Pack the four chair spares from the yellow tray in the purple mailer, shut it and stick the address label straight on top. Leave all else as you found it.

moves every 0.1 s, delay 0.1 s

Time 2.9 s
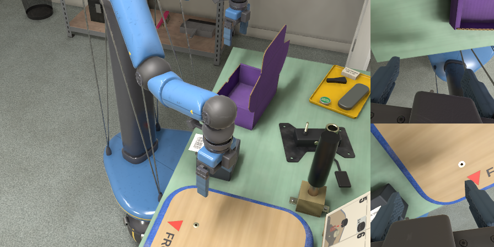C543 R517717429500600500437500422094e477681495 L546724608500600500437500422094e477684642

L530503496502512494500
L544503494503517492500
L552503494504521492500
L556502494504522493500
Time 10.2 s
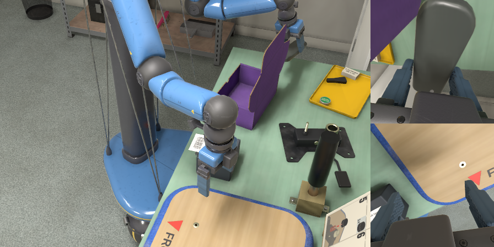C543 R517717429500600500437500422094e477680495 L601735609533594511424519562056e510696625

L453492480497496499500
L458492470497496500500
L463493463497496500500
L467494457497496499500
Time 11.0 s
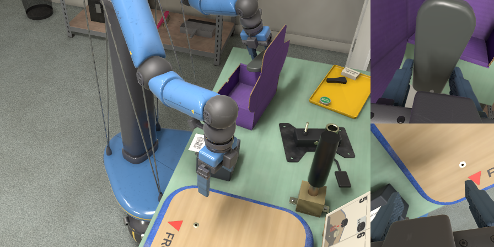C543 R517717429500600500437500422094e477680495 L568728580536593507418528550056e504694642

L481497450497497498500
L485511455502497501500
L490528464506498504500
L496541479510499507500
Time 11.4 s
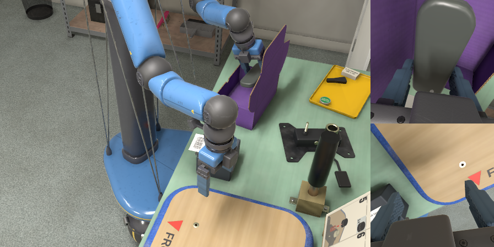C543 R517717429500600500437500422094e477681495 L561731560536593509416528546056e515696631

L501548491512500508500
L502547498509500506500
L501540500505500504500
L500529500
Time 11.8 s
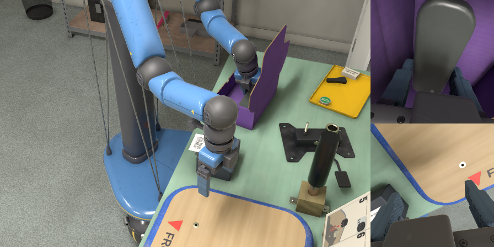C543 R517717429500600500437500422094e477681495 L561751557527593524413513548056e519696619

L499519500500500500510
L499509500500500500507
hold
hold
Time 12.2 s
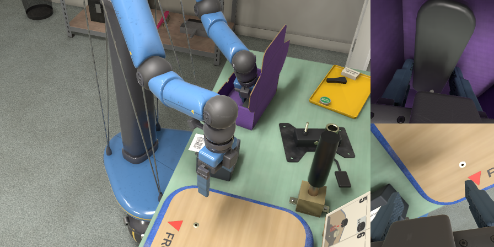C543 R517717429500600500437500422094e477681495 L561759557526593525413511548056e519696617

hold
hold
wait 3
L500488500
L500475500499500499500
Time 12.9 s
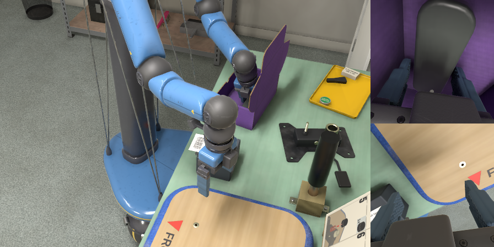C543 R517717429500600500437500422094e477680495 L561758557526593525413511548063e519696617

L499464500496500497500
L498457502492500495508
L499456508489497493500
L501461516488492493500
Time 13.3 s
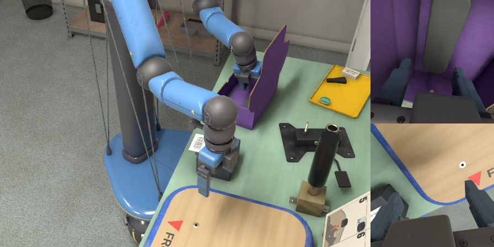C543 R517717429500600500437500422094e477680495 L560741557531594517414520547063e518697622

L506473529489484495500
L512484540490477497500
L516492545490473498500
L519496545491472499500
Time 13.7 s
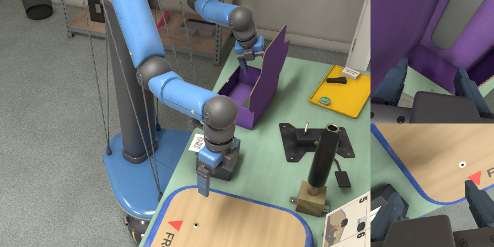C543 R517717429500600500437500422094e477680495 L564731571534594510407532518071e513696634

L522497543491473499500
L525498541490473498500
L529499539490473497500
L532501536490473497500
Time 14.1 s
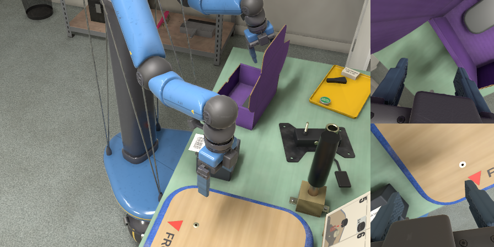C543 R517717429500600500437500422094e477680495 L574730590531595509409533473071e502694640

L535502533490472496500
L538502530491472496500
L541503526491473496500
L543504522491473495500
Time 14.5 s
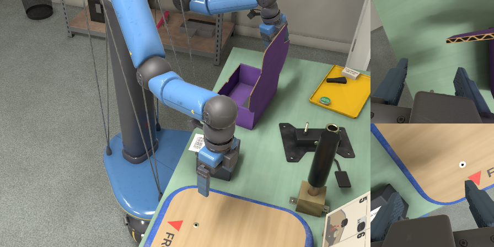C543 R517717429500600500437500422094e477681495 L589730604533594508430530435071e499694632

L544505517492472495500
L545506511493472495500
L546506506493472495500
L547506502494472496500
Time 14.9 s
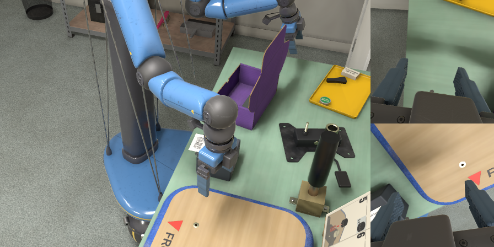C543 R517717429500600500437500422094e477681495 L609733610536593511466523409071e510696624

L547506499494472497500
L546507495494472497500
L544507493495471496500
L543508491495471497500
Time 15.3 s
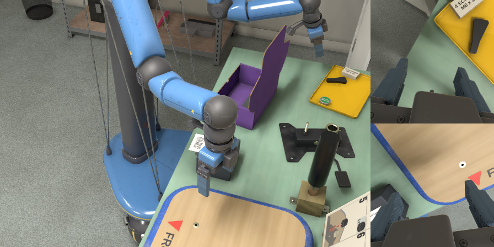C543 R517717429500600500437500422094e477681495 L632737609534592519515515402071e536695618

L542509488494472497500
L541510486494472497500
L540511486494472498500
L539511486494473498500
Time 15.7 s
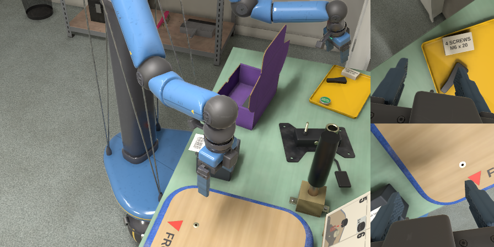C543 R517717429500600500437500422094e477681495 L648741604528593524551507414071e552689613

L532510488495477498500
L523508490497483498500
L512504495498491499500
L503500498499497500500
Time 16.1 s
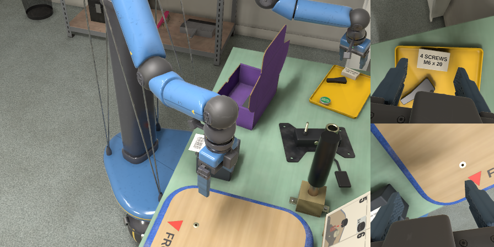C543 R518717429500600500437500422094e477681495 L661745599522594527575501434071e571678607

hold
hold
hold
hold
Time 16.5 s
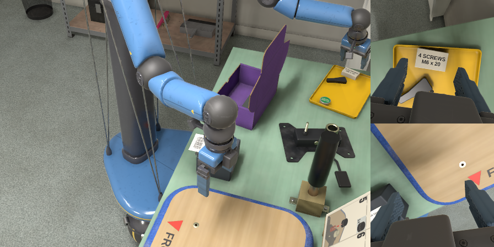C543 R517717429500600500437500422094e477681495 L661745599522594526576500435071e572676606

L501510501500500500497
L501520501
L501524501
L501524501
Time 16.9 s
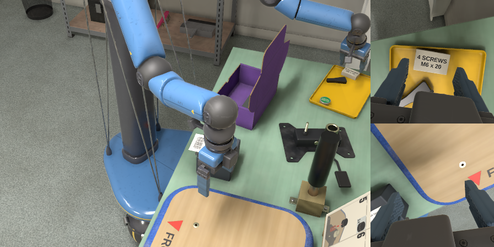C543 R517717429500600500437500422094e477681495 L661751599522594526576501435068e574675606

L502522503
L503517504
L502509502
hold
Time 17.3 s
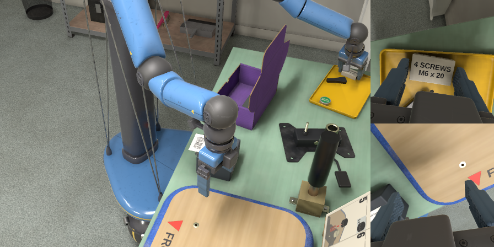C543 R517717429500600500437500422094e477680495 L662759600522594526576501435068e580670605

hold
L500499500500500499497
L500499501500500500496
hold
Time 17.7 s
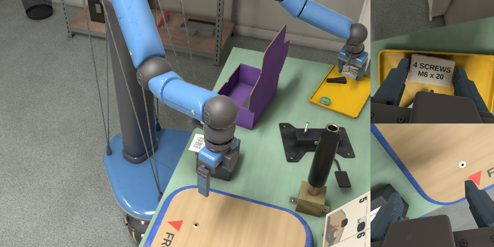C543 R517717429500600500437500422094e477680495 L662760600523594526576500435068e580669605

L500500500
L499500500500500500497
hold
L500500500500500500497
